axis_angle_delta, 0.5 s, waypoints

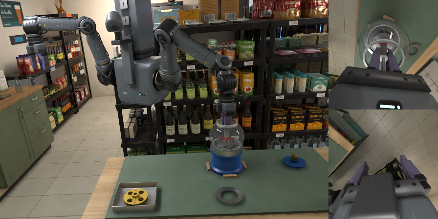R 428 -345 509, 0 0 -100, 0 -100 0, 94. L 211 620 226, 0 0 -100, 78 62 0, 21. Base. Camera 1256 967 716, -79 -51 -34, -52 85 -7

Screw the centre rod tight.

right position: 0.0 0.0 0.0
left position: 0.0 0.1 0.0; rotation: 0.00 0.00 -1.00 63.1; gripper: 1.0
base: 0.0 0.0 0.0
